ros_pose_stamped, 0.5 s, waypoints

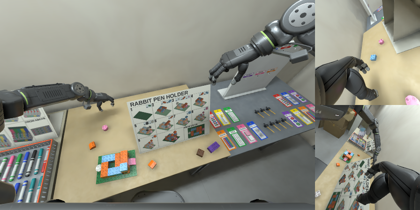R 449 -218 422, 0 0 -100, 6 100 0, 51, tips 13 8 105, 20 71 105, 6 71 105, -8 34 55, -18 33 50. L 576 293 116, -4 2 -100, -67 74 4, 52, tips 12 -7 104, 19 -71 105, 5 -71 105, -8 -34 55, -18 -33 50. Base. Head 0 52. Camera 130 0 701, 62 0 -79, 0 -100 0
right_pose: {position: {x: 0.4485, y: -0.2178, z: 0.4221}, orientation: {x: 0.032, y: 0.999, z: 0.001, w: 0.000}}
right_gripper: {position: 0.0512}
right_thumb: {thumb_x: 0.0128, thumb_y: 0.0075, thumb_z: 0.1046}
right_index: {index_x: 0.0196, index_y: 0.0712, index_z: 0.1051}
right_middle: {middle_x: 0.0055, middle_y: 0.0715, middle_z: 0.1053}
right_ring: {ring_x: -0.0084, ring_y: 0.0336, ring_z: 0.0554}
right_little: {little_x: -0.0181, little_y: 0.0326, little_z: 0.0499}
left_pose: {position: {x: 0.5759, y: 0.2931, z: 0.1158}, orientation: {x: 0.362, y: -0.932, z: -0.017, w: 0.014}}
left_gripper: {position: 0.0519}
left_thumb: {thumb_x: 0.0123, thumb_y: -0.0069, thumb_z: 0.1039}
left_index: {index_x: 0.0195, index_y: -0.0714, index_z: 0.1052}
left_middle: {middle_x: 0.0053, middle_y: -0.0712, middle_z: 0.1050}
left_ring: {ring_x: -0.0081, ring_y: -0.0343, ring_z: 0.0552}
left_little: {little_x: -0.0181, little_y: -0.0327, little_z: 0.0499}
base: {forward: 0.0000, left: 0.0000, turn_left: 0.000}
head: {pan: 0.000, tilt: 0.900}

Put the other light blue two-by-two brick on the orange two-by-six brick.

right_pose: {position: {x: 0.4490, y: -0.2196, z: 0.4216}, orientation: {x: 0.032, y: 0.999, z: 0.001, w: 0.000}}
right_gripper: {position: 0.0515}
right_thumb: {thumb_x: 0.0130, thumb_y: 0.0077, thumb_z: 0.1046}
right_index: {index_x: 0.0204, index_y: 0.0718, index_z: 0.1054}
right_middle: {middle_x: 0.0055, middle_y: 0.0713, middle_z: 0.1052}
right_ring: {ring_x: -0.0084, ring_y: 0.0336, ring_z: 0.0556}
right_little: {little_x: -0.0175, little_y: 0.0328, little_z: 0.0491}
left_pose: {position: {x: 0.6185, y: 0.2305, z: 0.1091}, orientation: {x: 0.528, y: -0.849, z: -0.008, w: 0.005}}
left_gripper: {position: 0.0517}
left_thumb: {thumb_x: 0.0124, thumb_y: -0.0074, thumb_z: 0.1040}
left_index: {index_x: 0.0201, index_y: -0.0722, index_z: 0.1057}
left_middle: {middle_x: 0.0053, middle_y: -0.0711, middle_z: 0.1049}
left_ring: {ring_x: -0.0081, ring_y: -0.0343, ring_z: 0.0553}
left_little: {little_x: -0.0178, little_y: -0.0330, little_z: 0.0497}
head: {pan: 0.003, tilt: 0.903}
